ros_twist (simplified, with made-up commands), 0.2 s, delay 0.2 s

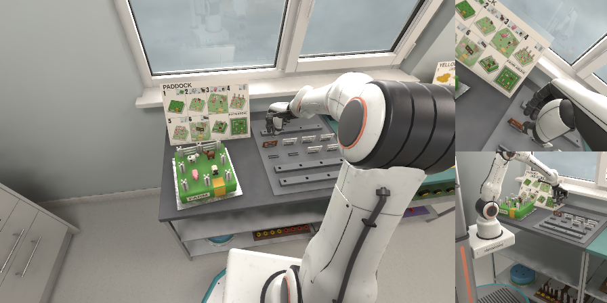R 693 53 122, 1 2 -100, 95 31 2, 13, tips 21 49 177, 34 83 178, 9 84 178, -14 57 94, -30 55 84. Base. Camera 19 168 744, 64 9 -76, 14 -99 0

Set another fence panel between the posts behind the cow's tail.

twist: {linear: {x: 0.074, y: -0.176, z: -0.068}, angular: {x: 0.00, y: 0.03, z: -0.01}}
gripper: {position: 0.013}
thumb: {thumb_x: 0.000, thumb_y: 0.000, thumb_z: 0.000}
index: {index_x: 0.000, index_y: 0.000, index_z: 0.000}
middle: {middle_x: 0.000, middle_y: 0.000, middle_z: 0.000}
ring: {ring_x: 0.000, ring_y: 0.000, ring_z: 0.000}
little: {little_x: 0.000, little_y: 0.000, little_z: 0.000}
cmd_vel: {linear: {x: 0.000, y: 0.000}, angular: {z: 0.00}}
